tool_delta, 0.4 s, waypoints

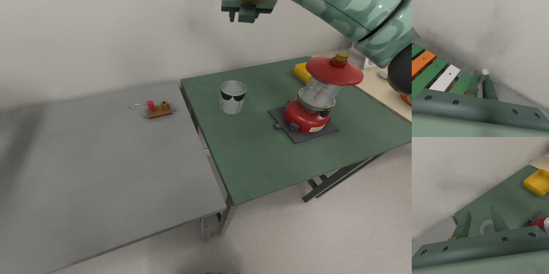R 97 147 528, 8 62 78, 99 1 -11, 43. L -742 196 384, -48 63 60, 78 0 63, 11. Base. Camera 457, 0 78 63, 100 0 0

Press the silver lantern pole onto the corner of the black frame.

R500500499499500501500 L483500514499499500489 B500500500
